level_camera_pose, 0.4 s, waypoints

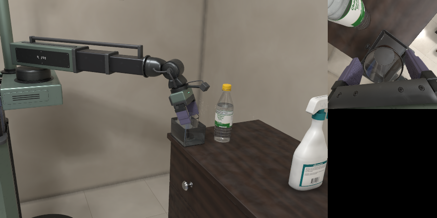R 105 410 1097, 36 92 -14, -37 0 -93, 93. Base. Camera 504, 1 33 94, 100 -3 0
R526603524536592486463500407093 B500500500

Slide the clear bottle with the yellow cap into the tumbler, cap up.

R526600524536592486463500407094
